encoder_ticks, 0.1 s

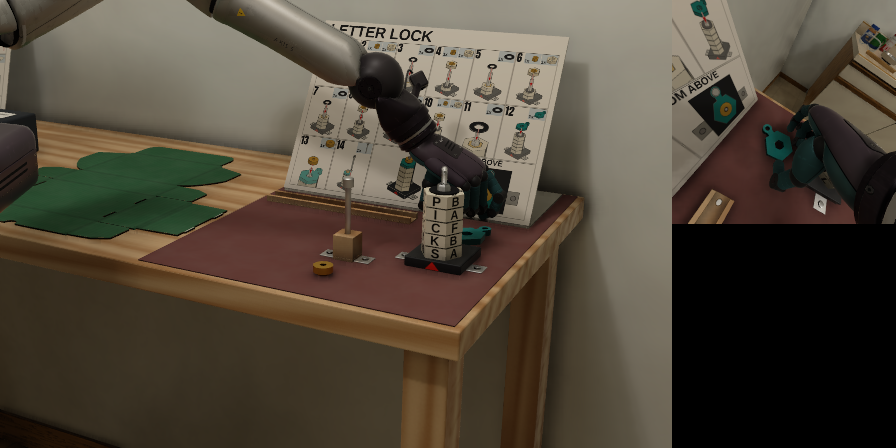R joints 42 74 -52 70 66 24 9, 284 -657 31, 20 -7 -98, -33 -94 0, 32, tips 16 14 109, 15 79 109, 6 43 74, -10 40 66, -21 39 60. Torso joints 746. Base. Camera -1031 -537 465, 95 4 -32, 5 -100 1
2521,2893,1456,2848,2802,2318,2154,32,16,14,109,15,79,109,6,43,74,-10,40,66,-21,39,60,746,0,0,2048

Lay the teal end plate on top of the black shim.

2528,2910,1455,2828,2802,2319,2165,32,15,14,108,15,79,109,6,43,73,-10,40,66,-22,40,59,746,0,0,2048
